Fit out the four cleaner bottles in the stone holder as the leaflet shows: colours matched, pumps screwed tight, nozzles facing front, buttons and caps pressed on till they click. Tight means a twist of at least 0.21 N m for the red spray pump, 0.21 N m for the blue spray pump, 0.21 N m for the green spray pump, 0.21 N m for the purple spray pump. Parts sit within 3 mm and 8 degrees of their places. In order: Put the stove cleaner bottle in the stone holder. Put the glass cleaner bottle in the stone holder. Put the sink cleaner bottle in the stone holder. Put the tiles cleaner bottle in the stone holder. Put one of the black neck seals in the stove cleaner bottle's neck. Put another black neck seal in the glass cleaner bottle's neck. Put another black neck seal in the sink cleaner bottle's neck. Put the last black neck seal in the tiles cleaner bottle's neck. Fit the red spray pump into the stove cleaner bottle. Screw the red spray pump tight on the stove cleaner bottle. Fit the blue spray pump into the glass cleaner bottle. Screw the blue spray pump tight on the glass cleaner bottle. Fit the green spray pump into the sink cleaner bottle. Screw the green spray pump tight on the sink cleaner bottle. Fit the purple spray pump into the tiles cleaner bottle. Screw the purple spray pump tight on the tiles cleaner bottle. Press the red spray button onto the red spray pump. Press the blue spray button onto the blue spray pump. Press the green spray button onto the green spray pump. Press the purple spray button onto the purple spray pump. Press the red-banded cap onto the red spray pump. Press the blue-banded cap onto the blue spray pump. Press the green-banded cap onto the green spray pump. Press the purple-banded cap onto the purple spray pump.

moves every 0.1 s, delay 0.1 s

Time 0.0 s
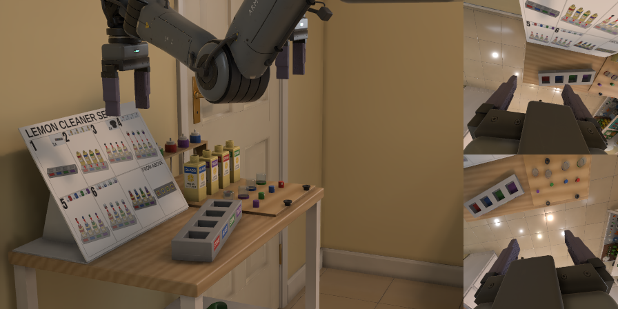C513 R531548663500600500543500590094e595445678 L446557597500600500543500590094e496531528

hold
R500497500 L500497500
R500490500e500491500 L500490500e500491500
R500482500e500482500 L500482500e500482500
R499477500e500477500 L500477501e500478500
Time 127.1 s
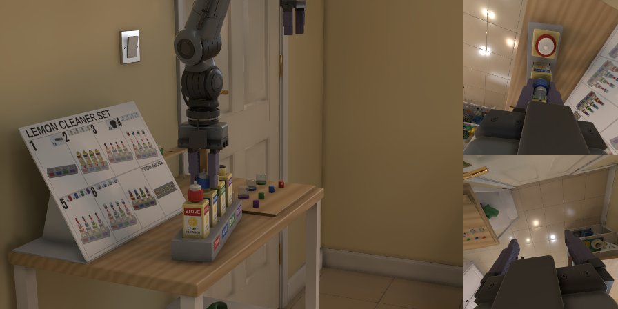C513 R550531841500600500543500590094e614429856 L482599614500600500404500529030e505461592

hold
hold
L500500500500500500511
hold
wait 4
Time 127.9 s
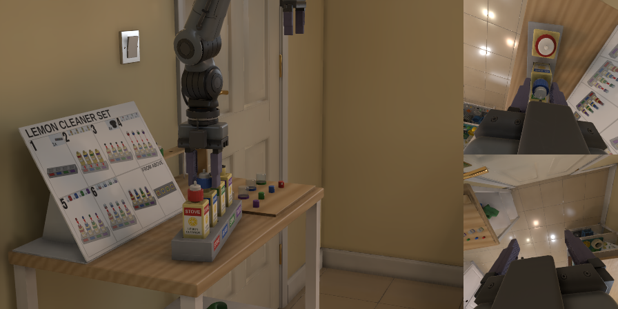C513 R550531841500600500543500590094e614429856 L482599614500600500404500529041e505461592

L500500500500492500500
L500501500500471500500
L500502500500454500500
L500501500500448500500
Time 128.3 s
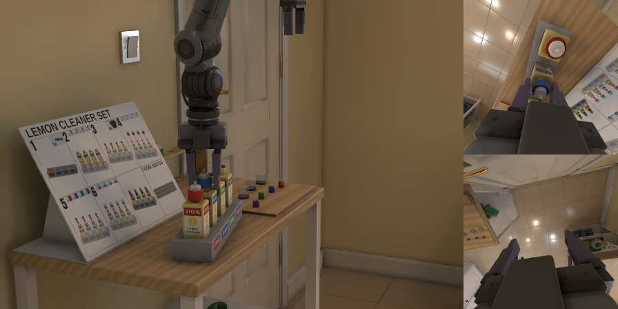C513 R550531841500600500543500590094e614429856 L482600614500600500401500490041e505462592

L500500500499447500500
L500500500499446500500
L500500500500446501500
L500500499500447501500
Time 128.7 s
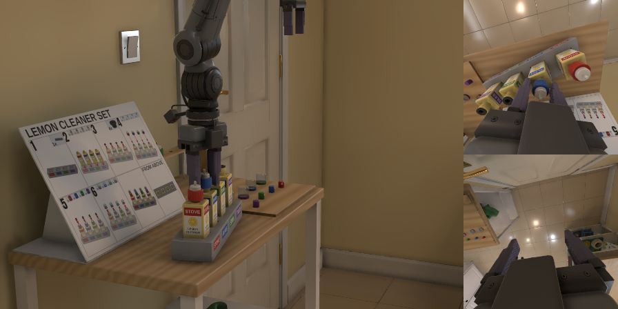C513 R550531841500600500543500590094e614429856 L482600614500600499440499420041e505462592

L500500500500447500500
L500500500500447500500
L500500500500447500500
L500500500500446500500
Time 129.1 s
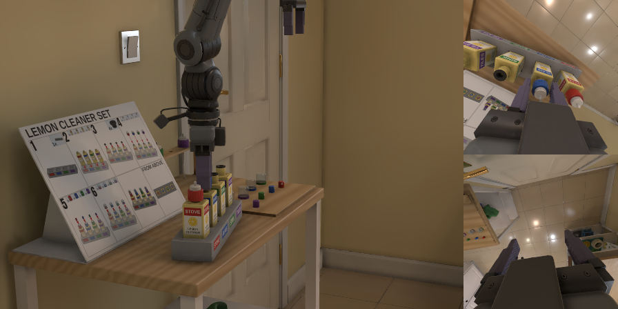C513 R550531841500600500543500590094e614429856 L482600614500600500516499401041e506462592

L500500500500446500500
L500500500500447500500
L501500499500447500500
L500500500500447500500
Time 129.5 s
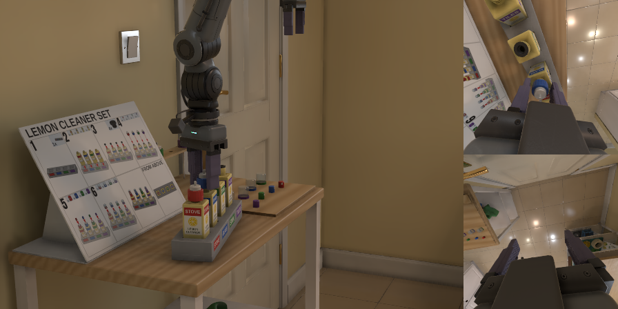C513 R550531841500600500543500590094e614429856 L482600614500600500583500444041e506462592

L500500500500447500500
L500500500500446500500e497499501
L500500500500446500500
L498500501500447500500
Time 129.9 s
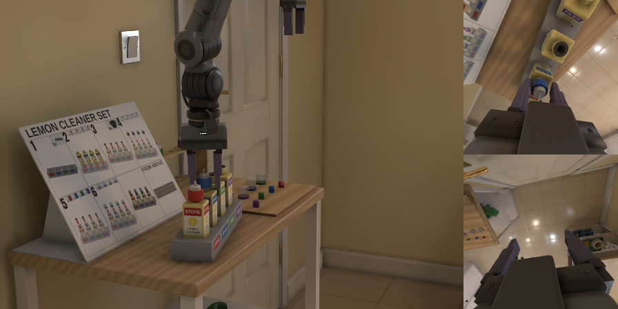C513 R550532841500600500543500590094e614429856 L481600614500600500597500522041e506462592

L501501500500447500500
L500500500500447500500
L500500500500447500500
L500500500500447500500
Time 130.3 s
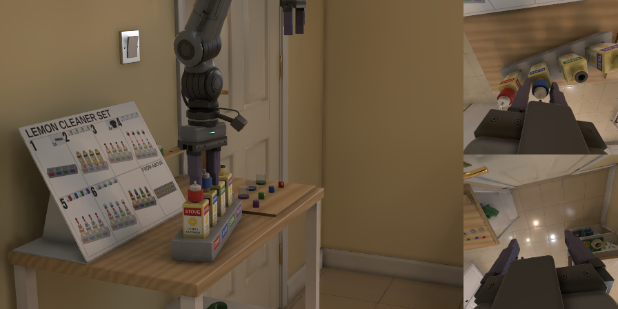C513 R550531841500600500543500590094e614429856 L482600614500600500551500586041e506462592

L500500500500446500500
L500500500500446500500
L500500500500447500500
L501500500500447500500
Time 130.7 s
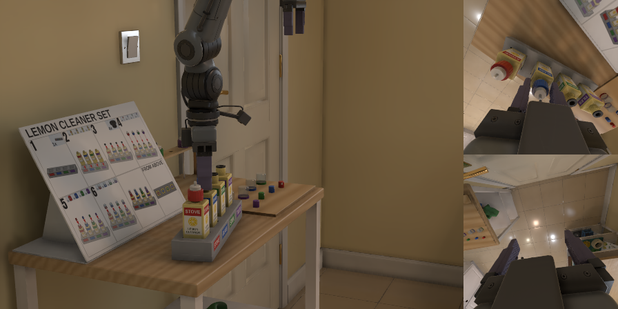C513 R550531841500600500543500590094e614429856 L482600614500600500462500593041e506463591

L500499500500455500500
L500500500500476500500
L499500500
hold
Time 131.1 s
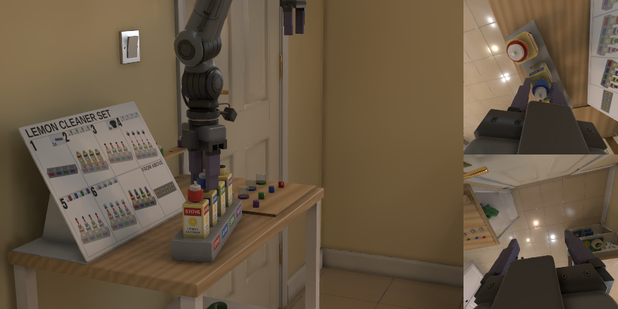C513 R550531841500600500543500590094e614429856 L482600614500600500435500576041e506463591

L500500500500500500472
hold
hold
hold
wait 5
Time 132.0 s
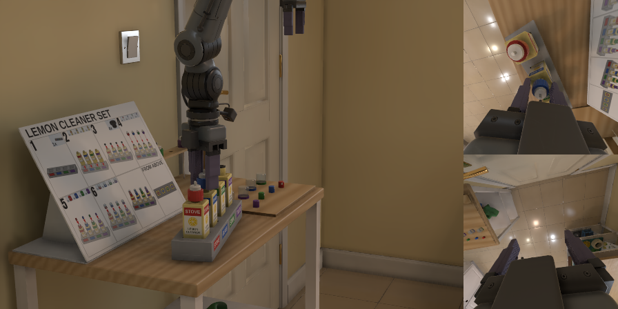C513 R550531841500600500543500590094e614429856 L482600614500600500435500576030e506463591

hold
hold
hold
L500500499500523500500
L500500500500545500500
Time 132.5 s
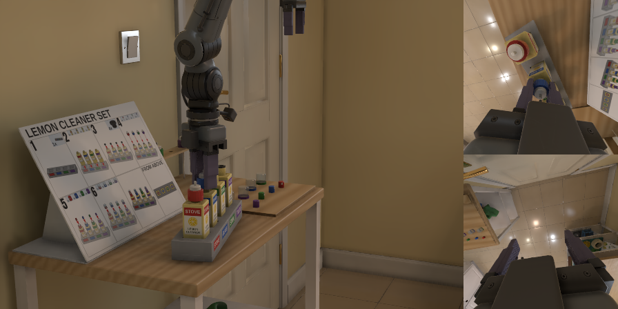C513 R550531841500600500543500590094e614429856 L482600614500600500447500585030e506463591

L500500500500552500500
L500500500500553500500
L500500500500553500500
L500500500500553500500e497498501
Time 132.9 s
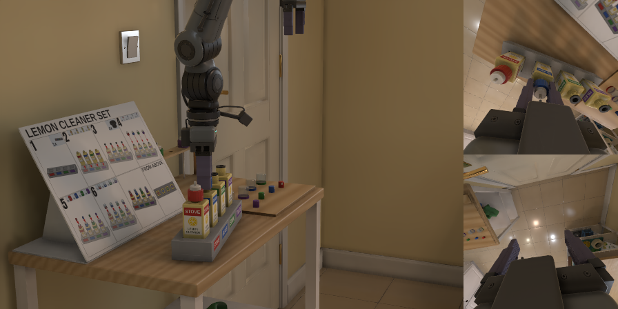C513 R550531841500600500543500590094e614429856 L482600614500600500524500597030e507463591

L500500500500554500500
L500500500500554500500
L500500500500553500500
L500500501500553500500
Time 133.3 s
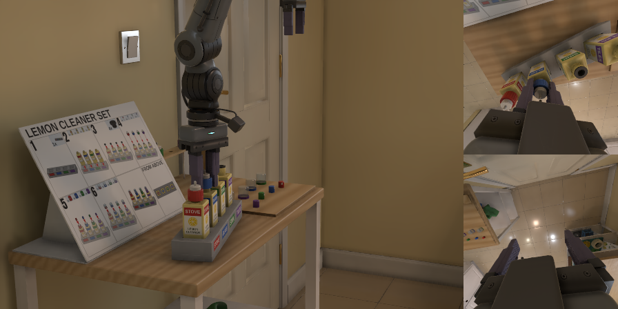C513 R550531841500600500543500590094e614429856 L482600614500600500592500540030e506462592

L500500501500553500500
L500500500500553500500
L500500500500553500500
L500500500500553500500
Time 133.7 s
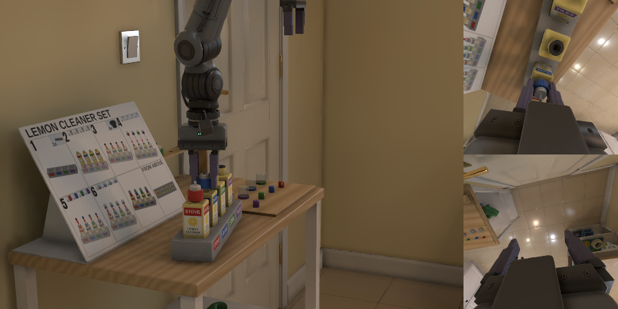C513 R550531841500600500543500590094e614429856 L482600614500600500592500461030e506462592

L500500500500553500500
L500500500500554500500
L500500500500554500500
L500500500500553500500
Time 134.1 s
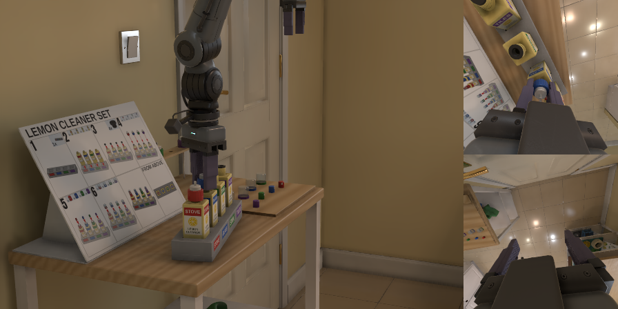C513 R550531841500600500543500590094e614429856 L482600614500600500544500410030e506463592

L500500500500553500500e495498502
L500500500500553500500
L500500500499554500500
L500500500500554500500
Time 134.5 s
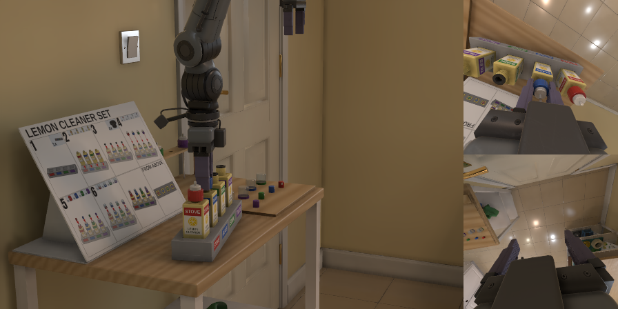C513 R550531841500600500543500590094e614429856 L482600614500600499465499406030e504462592

L500500500500553500500
L500500500500553500500
L500500500500554500500
L500500500500553500500
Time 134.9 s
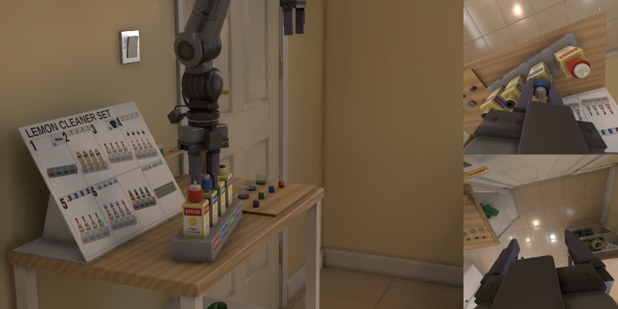C513 R550531841500600500543500590094e614429856 L482601614500600500404500470030e504462592

L500500500500553500500
L500500500500550500500
L500500500500531500500
hold
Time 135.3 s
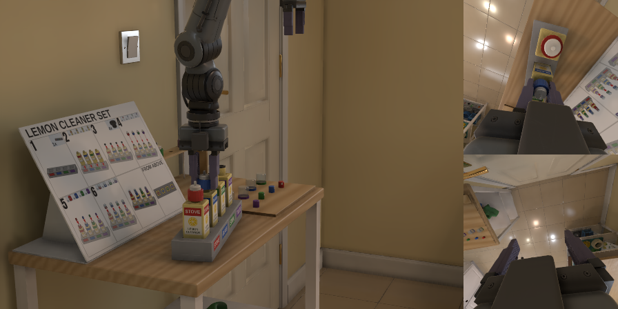C513 R550531841500600500543500590094e614429856 L482601614500600500404500526030e505462592

hold
hold
L500500500500500500511
hold
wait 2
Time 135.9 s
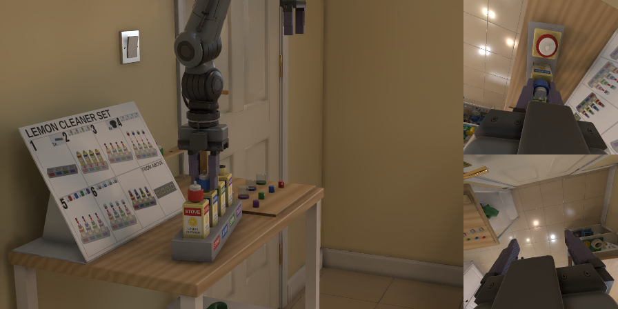C513 R550531841500600500543500590094e614429856 L482601614500600500404500528041e504462592

hold
hold
L500500500500488500500
L500500499500466500500
L500500499500452500500
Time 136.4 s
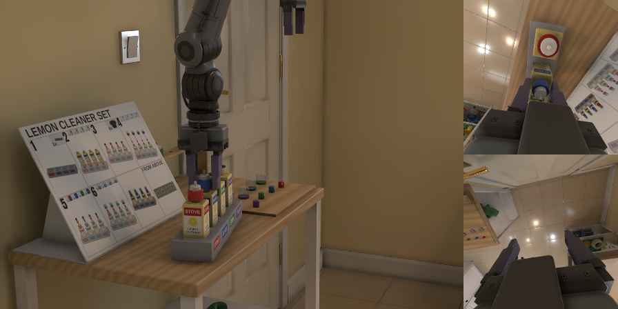C513 R550531841500600500543500590094e614429856 L482601614500600500400500504041e505462592

L500500500500448500500
L500500500500447500500
L499500500500446501500
L500500500500447501500
